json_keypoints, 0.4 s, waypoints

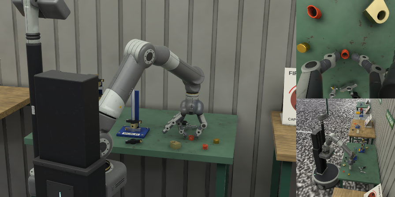R 606 -203 34, 0 0 -100, -24 97 0, 31, tips 0 -27 176, 30 124 157, 0 27 178, -30 124 157. Base. Camera -1255 -839 757, 87 41 -27, 42 -91 1
{"arm": {"points": [605.5, -203.5, 153.8, 611.7, -227.8, 33.7, 599.4, -178.4, 33.8], "thumb": [0.0, -27.3, 175.8], "index": [30.3, 124.4, 157.0], "middle": [0.0, 26.9, 177.8], "ring": [-30.3, 124.4, 157.1]}, "base": [0.0, 0.0, 0.000]}

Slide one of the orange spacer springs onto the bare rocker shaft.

{"arm": {"points": [605.6, -203.5, 145.7, 610.3, -220.9, 25.7, 601.5, -185.6, 25.8], "thumb": [0.0, -18.9, 175.8], "index": [30.3, 124.5, 156.9], "middle": [0.0, 20.5, 177.9], "ring": [-30.3, 124.5, 157.0]}, "base": [0.0, 0.0, 0.001]}
